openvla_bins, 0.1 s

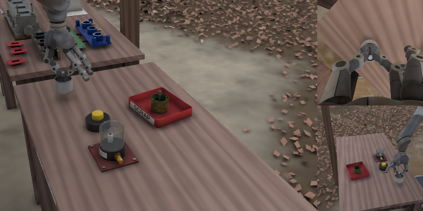R -374 -133 1592, -3 86 51, 98 12 -16, 9, tips 0 -17 175, 30 101 173, 0 16 177, -30 107 171. Base. Camera 821, 3 -86 -50

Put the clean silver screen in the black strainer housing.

133 128 119 128 135 133 0 128 128 128 128 127 128 128 128 128 128 127 128 128 128 128
